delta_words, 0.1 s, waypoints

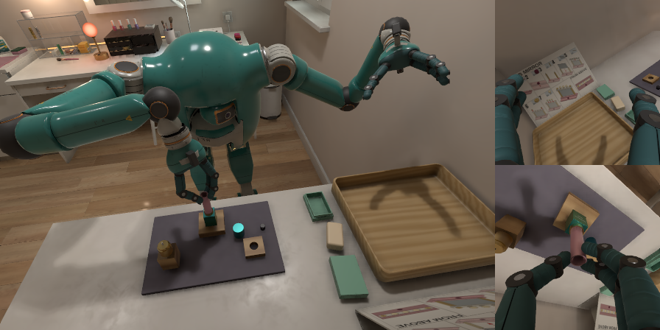R -136 463 409, 21 96 -19, 73 -3 68, 10, tips 0 -15 145, 12 13 147, -12 11 146. L 338 271 544, -24 22 -94, -86 40 32, 126, tips 0 75 145, 12 -74 147, -12 -74 147. Base. Camera 604, -4 67 74, 100 6 0

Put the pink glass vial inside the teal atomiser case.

R down 12 tipnear 2 tipright 1 close 10t500509497i500492497m500493497 L right 0 B500501500
